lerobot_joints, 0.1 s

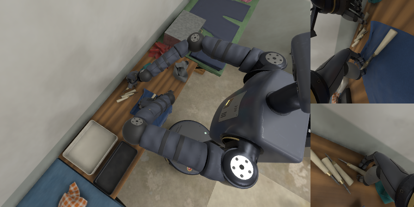R joints 80 8 -115 66 48 -55 98, 657 -22 15, 2 7 -100, 97 -22 0, 27, tips 15 26 124, 24 68 125, 6 68 125, -10 41 66, -21 40 59. L joints 85 13 -126 106 39 -88 98, 479 98 24, 3 45 -89, -100 5 0, 8, tips 15 -37 123, 24 -60 125, 6 -60 124, -10 -42 56, -22 -42 51. Torso joints 719. Base. Camera 311 347 876, 14 -35 -92, -85 -52 7
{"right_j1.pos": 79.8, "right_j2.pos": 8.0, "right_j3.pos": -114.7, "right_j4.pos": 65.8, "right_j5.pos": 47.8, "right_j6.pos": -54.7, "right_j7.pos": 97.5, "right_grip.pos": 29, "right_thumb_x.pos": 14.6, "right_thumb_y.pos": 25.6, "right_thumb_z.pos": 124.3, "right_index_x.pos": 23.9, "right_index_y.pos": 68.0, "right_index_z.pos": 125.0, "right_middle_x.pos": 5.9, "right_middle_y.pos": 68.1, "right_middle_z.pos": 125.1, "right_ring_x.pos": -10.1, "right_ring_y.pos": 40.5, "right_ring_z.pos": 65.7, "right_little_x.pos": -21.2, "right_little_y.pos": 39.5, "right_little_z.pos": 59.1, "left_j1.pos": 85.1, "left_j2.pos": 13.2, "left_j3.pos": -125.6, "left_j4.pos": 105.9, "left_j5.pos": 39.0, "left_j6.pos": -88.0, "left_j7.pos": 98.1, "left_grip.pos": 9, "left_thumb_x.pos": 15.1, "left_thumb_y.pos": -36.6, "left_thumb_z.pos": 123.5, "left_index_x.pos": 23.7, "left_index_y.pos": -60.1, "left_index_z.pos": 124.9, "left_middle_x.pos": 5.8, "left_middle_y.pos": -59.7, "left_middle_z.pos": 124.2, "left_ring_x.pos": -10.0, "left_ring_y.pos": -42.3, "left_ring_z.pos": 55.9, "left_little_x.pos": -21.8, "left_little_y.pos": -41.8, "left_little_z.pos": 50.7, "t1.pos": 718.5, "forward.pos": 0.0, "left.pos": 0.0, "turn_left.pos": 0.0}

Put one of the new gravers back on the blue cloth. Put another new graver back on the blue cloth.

{"right_j1.pos": 79.9, "right_j2.pos": 8.0, "right_j3.pos": -114.7, "right_j4.pos": 65.9, "right_j5.pos": 47.9, "right_j6.pos": -54.7, "right_j7.pos": 97.6, "right_grip.pos": 23, "right_thumb_x.pos": 15.6, "right_thumb_y.pos": 30.6, "right_thumb_z.pos": 123.4, "right_index_x.pos": 23.9, "right_index_y.pos": 67.0, "right_index_z.pos": 125.0, "right_middle_x.pos": 5.9, "right_middle_y.pos": 66.0, "right_middle_z.pos": 125.1, "right_ring_x.pos": -10.1, "right_ring_y.pos": 40.5, "right_ring_z.pos": 65.7, "right_little_x.pos": -21.6, "right_little_y.pos": 39.6, "right_little_z.pos": 58.5, "left_j1.pos": 85.2, "left_j2.pos": 13.3, "left_j3.pos": -125.5, "left_j4.pos": 106.0, "left_j5.pos": 39.0, "left_j6.pos": -88.0, "left_j7.pos": 98.2, "left_grip.pos": 0, "left_thumb_x.pos": 15.4, "left_thumb_y.pos": -43.1, "left_thumb_z.pos": 121.5, "left_index_x.pos": 22.9, "left_index_y.pos": -55.4, "left_index_z.pos": 123.3, "left_middle_x.pos": 5.7, "left_middle_y.pos": -56.9, "left_middle_z.pos": 123.1, "left_ring_x.pos": -10.5, "left_ring_y.pos": -41.9, "left_ring_z.pos": 56.5, "left_little_x.pos": -21.1, "left_little_y.pos": -41.0, "left_little_z.pos": 51.3, "t1.pos": 718.3, "forward.pos": 0.0, "left.pos": 0.0, "turn_left.pos": 0.0}
